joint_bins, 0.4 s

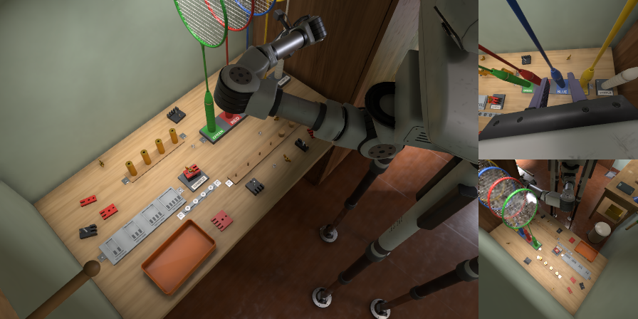R joints -10 104 92 131 124 91 74, 593 -350 288, 67 -22 -71, -31 -95 0, 36. Torso joints 657. Base. Camera 455 554 1092, 12 -51 -85, -97 -23 0

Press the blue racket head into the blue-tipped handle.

166 128 125 138 115 160 93 83 128 128 128 128
